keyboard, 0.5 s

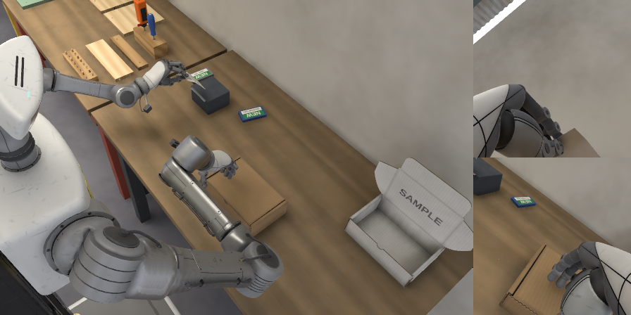R -43 1043 778, -9 100 -2, 76 8 65, 66, tips 12 10 134, 25 92 136, 6 92 135, -11 92 131. L -171 978 1193, 68 51 53, -40 86 -31, 0, tips 18 -46 134, 25 -56 136, 6 -58 135, -11 -50 130. Base. Camera 1176, 2 77 64, 100 -3 0

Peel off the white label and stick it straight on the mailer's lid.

R> d1 x1 thumb 0 1 0 middle 0 -1 0 ring 0 -1 0 L> a2 r11 s4 index 0 -1 1
